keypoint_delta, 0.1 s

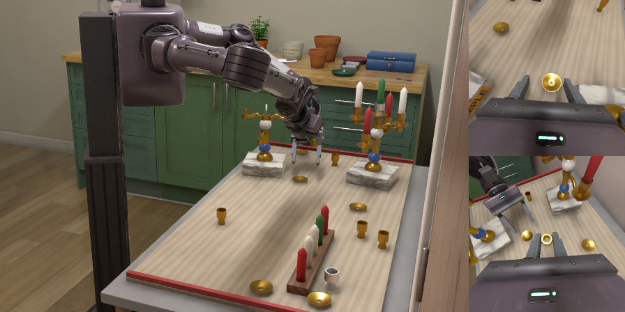R 254 528 1599, 46 71 53, 75 0 -66, 23. L 249 648 1736, -12 70 -71, -99 0 16, 70. Base. Camera 729, 0 34 94, 100 -1 0

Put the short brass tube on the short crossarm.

R477469538508501494493501507 L488514484495502505494502499 B500500500
